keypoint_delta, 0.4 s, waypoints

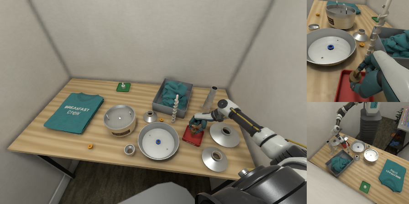R 233 667 420, -30 90 -32, -74 -1 67, 14, tips 15 27 124, 15 66 125, 6 45 62, -10 43 56, -22 41 51. Base. Head -23 46. Camera 750, 0 72 70, 100 0 0

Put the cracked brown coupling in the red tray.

R516505502488500510509500491t504534486i505469487m500500500r500500500l500500500 B500500500 E500500
